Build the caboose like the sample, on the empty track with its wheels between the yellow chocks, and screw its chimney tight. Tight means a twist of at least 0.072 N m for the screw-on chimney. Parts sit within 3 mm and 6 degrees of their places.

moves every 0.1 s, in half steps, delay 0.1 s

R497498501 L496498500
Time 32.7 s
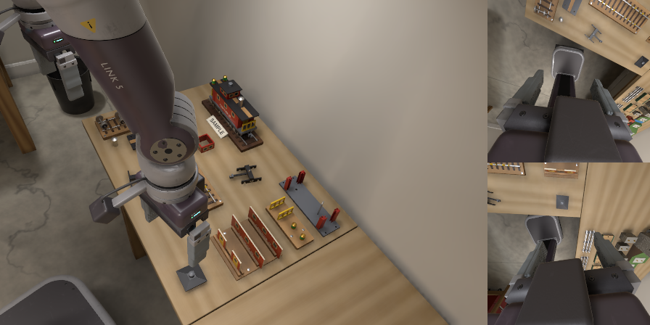C548 R485628324500600500573500432094e454509318 L420619400500600500572500431094e380506386

B504499497
L498498499 B514498490
B528495480
R505502504 B540493470
B550491463
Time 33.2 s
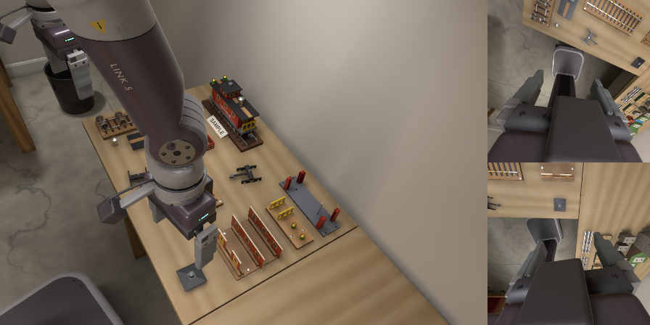C548 R490628324501600500570500429094e458509319 L428618402501600501569500428094e386506389

B556490459
B558489458
B554489460
B547491465
B538493472
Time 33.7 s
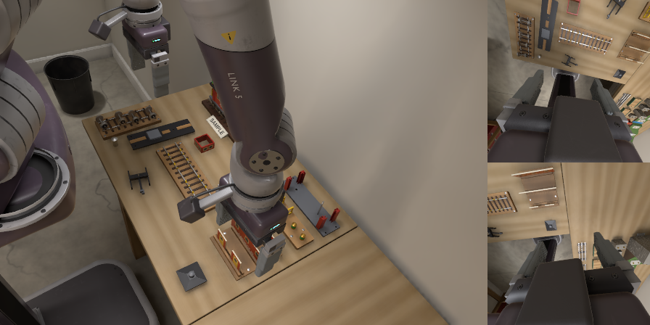C548 R514629323500600500559500419094e480509321 L464619409500600500558500418094e419506402

B526495480
L491498500 B512498490
hold
hold
hold
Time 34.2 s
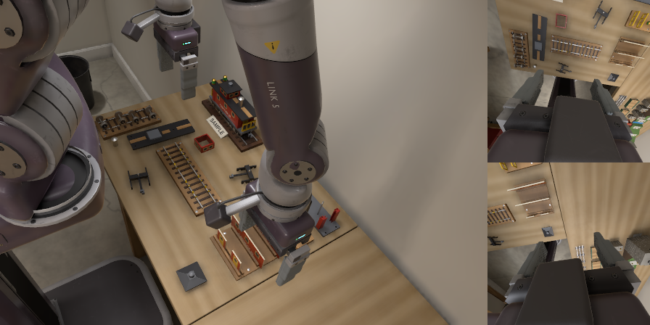C548 R520628320500600500555500416094e488509321 L475619409500600500554500416094e433506405

hold
hold
hold
hold
hold
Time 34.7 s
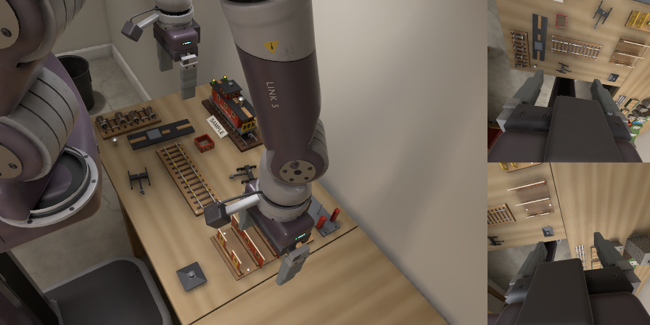C548 R520629321500600500555500416094e489510321 L475619409500600500554500416094e433506406

L475516511500500500460
L456536524500500500460
L440550534500500500465
L431558539
L425562543500498500500
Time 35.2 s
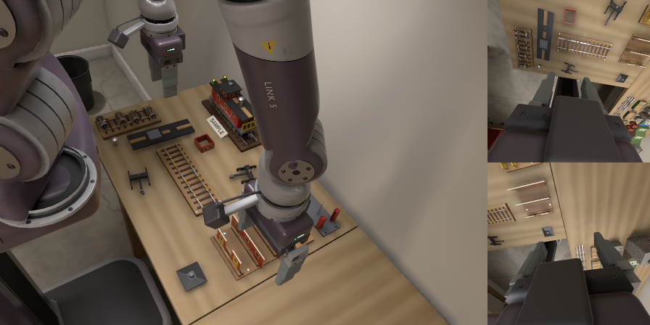C548 R520628321500600500555500416094e489509321 L466627414500600500554500416054e434508408

R497498501 L423562542
L422562541
Re502500501 L424562540e508546550
Re504500502 L424564540e499554555
L424564540501498498500e502558567
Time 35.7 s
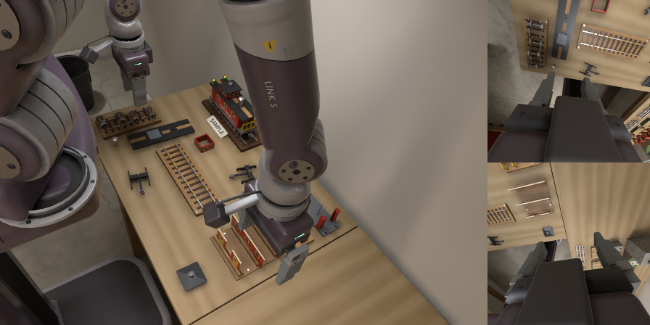C548 R520628321500600500555500416094e489509321 L446645425500600500554500416054e437517420

L424562540
L426562541
L426564541
L427562539
L430560536
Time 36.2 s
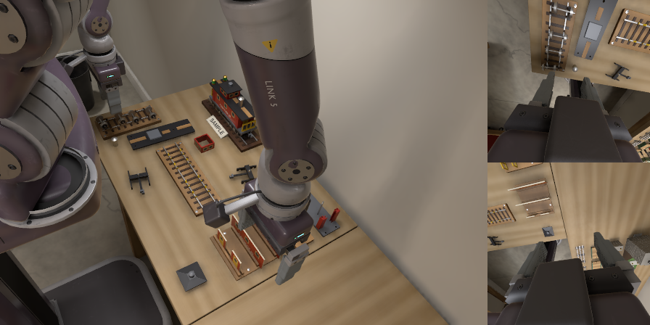C548 R520628321500600500555500416094e489509321 L427662436501600499555499417054e435534441

L439556531502498501500
L456548524
L474536514
L489518506
hold
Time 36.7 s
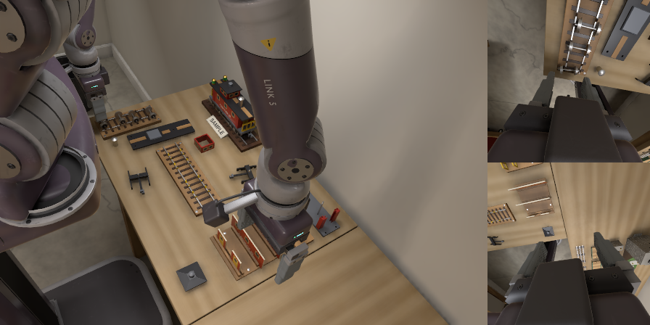C548 R520628321500600500555500416094e489509321 L415675442501600499556499417054e423550457

hold
hold
hold
L498500499
hold
L500508500500496500500
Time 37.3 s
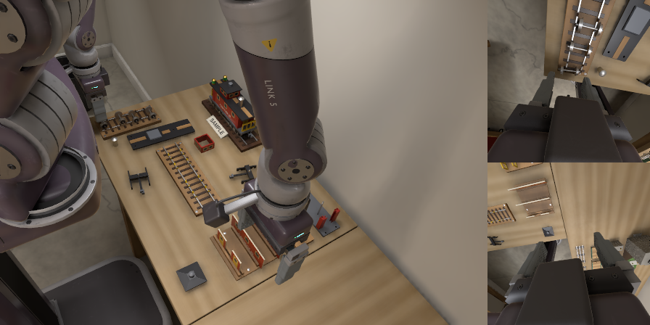C548 R520628321500600500555500416094e489509321 L415675442500600500556500417054e423551457

L505524503502492501500
L505534503502490501500
L502532501
L500522500
L498510499
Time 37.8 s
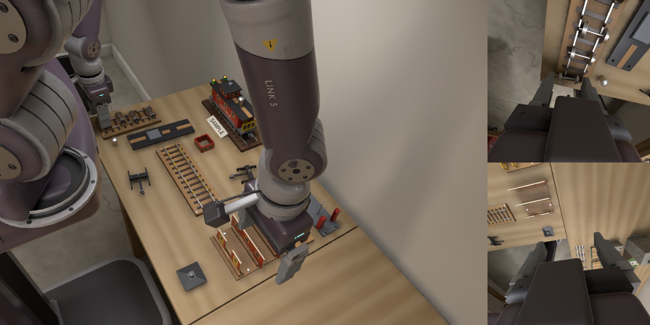C548 R520628321500600500555500416094e489509321 L416682443500600501560501420054e425557458

hold
hold
L498498499500500500460
L498498499500500500460
L498498499500500500462
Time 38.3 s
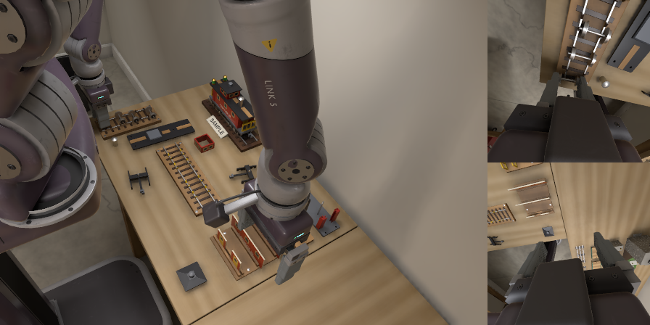C548 R520628321500600500555500416094e489509321 L416683443500600501560501420038e425559458

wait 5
L498498499
hold
hold
L498494499
L498490499
L498486499
L499480497
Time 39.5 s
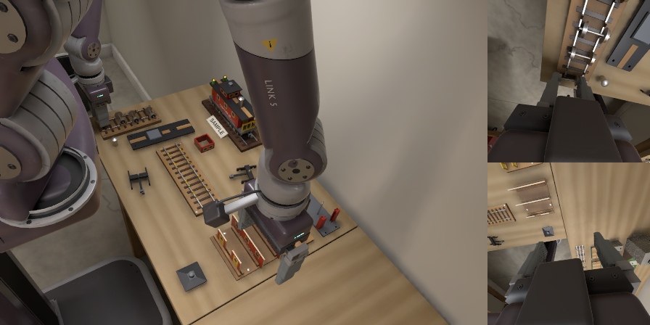C548 R520628321500600500555500416094e489509321 L416682443500600501560501420038e425558458

L505464494500504500500
L515454487500512500500
L541464468500528500500
L567482450500544500500
L579496439498552499500
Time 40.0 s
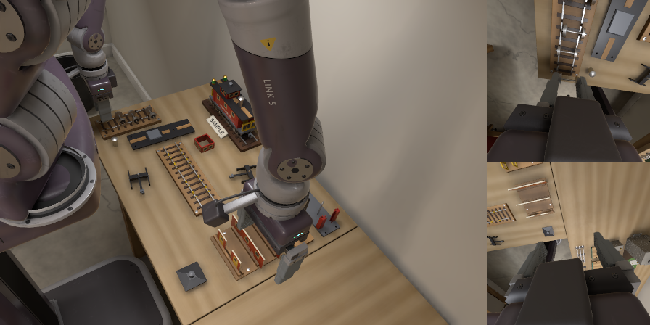C548 R520628321500600500555500416094e489509321 L422673438499600501548501412038e431549452

L581502438498554499500
L581504438499554497500
L581504438497554497500
L579504439496554498500
L581504438498554499500
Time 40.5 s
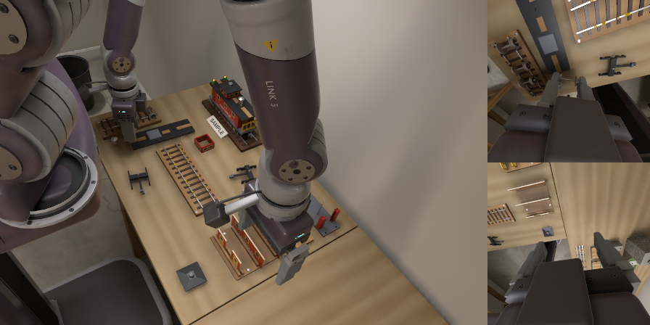C548 R520628321500600500555500416094e489509321 L445674422500600501501501400038e451548426

L583504439498554499500
L583504439498554499500
L583504439498554499500
L583504439498554499500
L582502441498554499500
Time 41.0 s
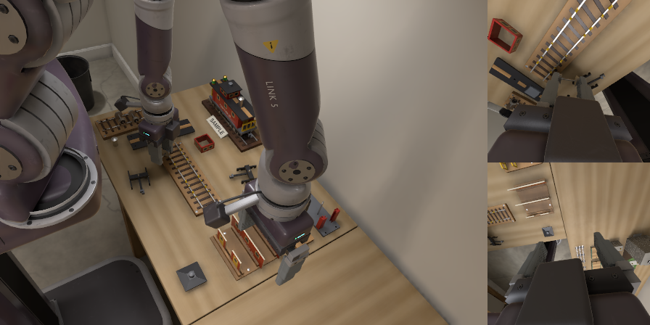C548 R520628321500600500555500416094e489509321 L467675405500600500453500412038e459548406

L582502441499554497500
L577504443499550497500
L568508448498544499500
L549512461498534499500
L529516476498520499500
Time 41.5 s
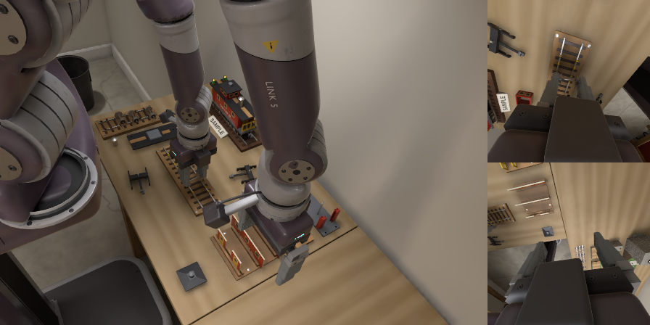C548 R520628321500600500555500416094e489509321 L487676391499600500419500441038e463553394

L513510491
L503502499501502498500
hold
hold
hold
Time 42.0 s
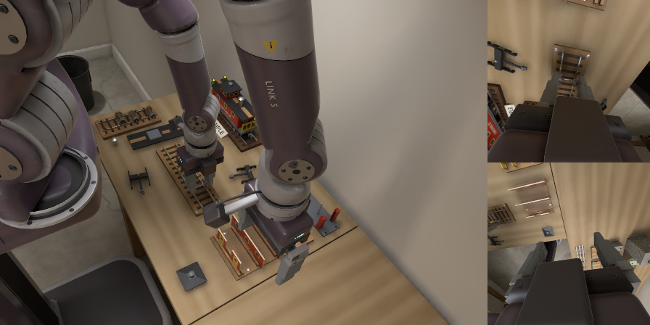C548 R520628321500600500555500416094e489509321 L490678389500600500416500446038e464557392

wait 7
L498500499
L501504498498502499500
L501506498
L500506500
L498504499
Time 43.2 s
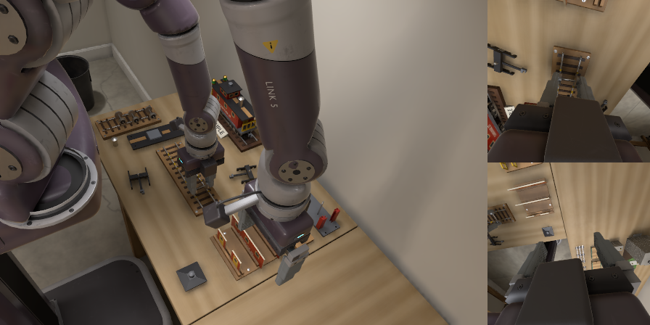C548 R520628321500600500555500416094e489509321 L491679389500600499416500446038e465558392

L498504499
L497504501
L497504501
L497504501
L497504501
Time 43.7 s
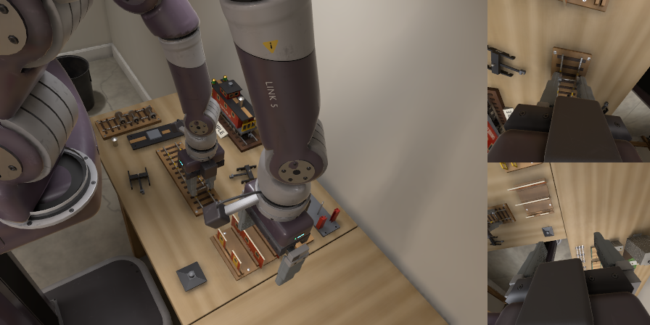C548 R520628321500600500555500416094e489509321 L491681388500600499416500446038e465559392

hold
hold
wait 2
L497500501500500500512
hold
hold
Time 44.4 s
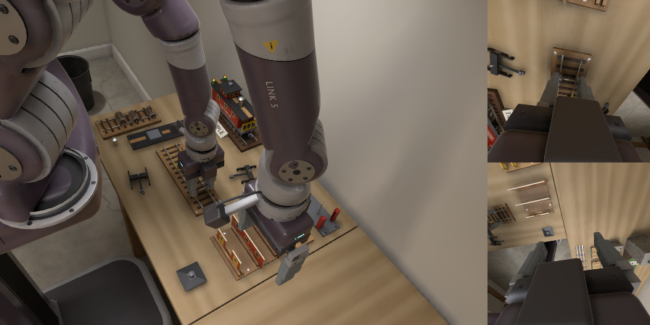C548 R520628321500600500555500416094e489509321 L491682388500600499416500446044e465560392

hold
L498490499
L498480499
L490470508500494500500
L474468523500484500500
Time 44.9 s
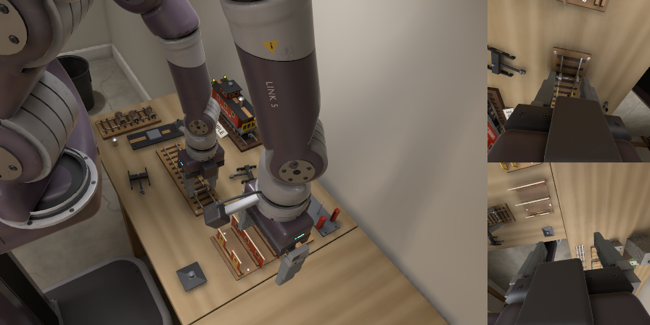C548 R520628321500600500555500416094e489509321 L491680388500600499416500446050e465558392

L457472542500470500503
L435484560502456501500
L424494570502448501500
L422498574500446500500
L422498574500446500500
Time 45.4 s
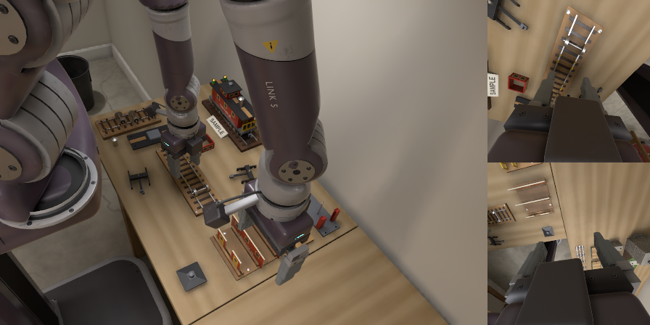C548 R520628321500600500555500416094e489509321 L478675400501600500436500423053e462550401

L423496572500444500500
L418496572499444502500
L418498572499446502500
L421500571502446501500
L422498574502444501500
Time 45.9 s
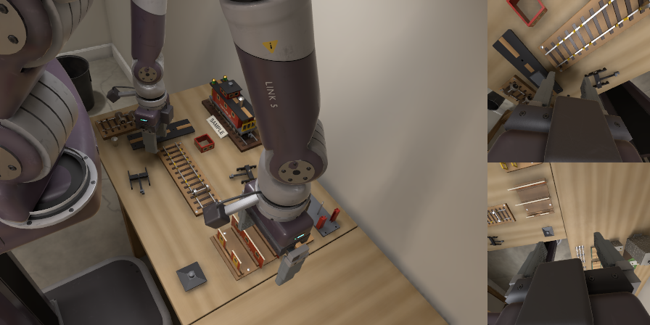C548 R520628321500600500555500416094e489509321 L457674420500600499481499402053e455548420

L423498572502446501500
L423498572502446501500
L426498569502446501500
L431500565502450501500
L442506555502460501500
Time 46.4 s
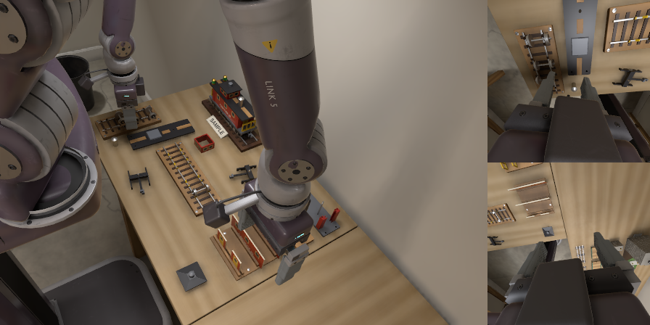C548 R520628321500600500555500416094e489509321 L437674439501600499531499405053e441548443

L459512536502472501500
L477512520501484503500
L492508507
L499502502
hold
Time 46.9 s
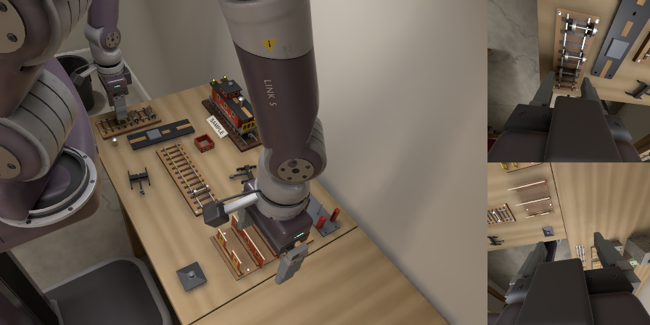C548 R520628321500600500555500416094e489509321 L428677448500600500552500415053e432550453

hold
hold
L500512500501500498500
L502524501
L500524500
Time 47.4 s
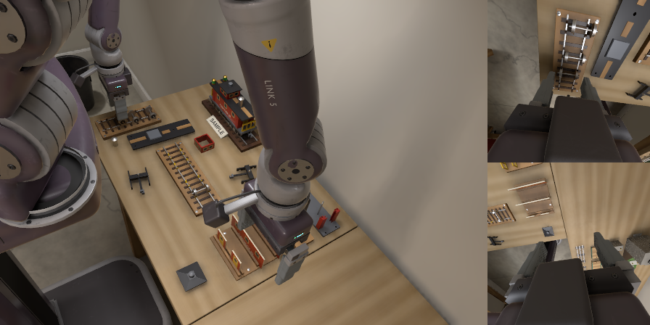C548 R520628321500600500555500416094e489509321 L428678448500600500552500414053e432551453

L498518499
hold
hold
hold
L498500499500500500460
